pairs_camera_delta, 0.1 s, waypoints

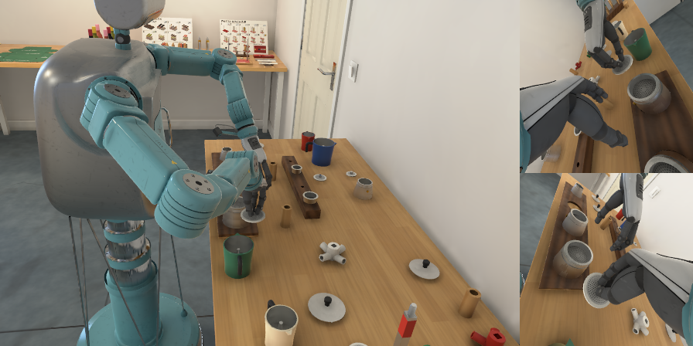R -20 105 1108, -5 88 47, 44 -41 80, 3, tips 15 35 124, 21 55 125, 4 51 125. L -17 23 1235, -2 88 48, -57 -40 72, 84, tips 15 3 125, 21 -96 125, 4 -96 126. Base. Camera 1532, 5 -88 -48

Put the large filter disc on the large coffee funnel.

R: position x=-41 y=-58 z=+50 rotation rx=+0.7 ry=-13.1 rz=-6.8 grip=-3 thumb thumb_x=+1 thumb_y=+10 thumb_z=-3 index index_x=-1 index_y=-6 index_z=-2 middle middle_x=+0 middle_y=-2 middle_z=-2 | L: position x=+55 y=-28 z=+73 rotation rx=+0.2 ry=-5.4 rz=-2.6 grip=+1 thumb thumb_x=+0 thumb_y=+0 thumb_z=+0 index index_x=+0 index_y=-1 index_z=+0 middle middle_x=+0 middle_y=-1 middle_z=+0 | base forward=+0 left=+0 turn_left=+0.0
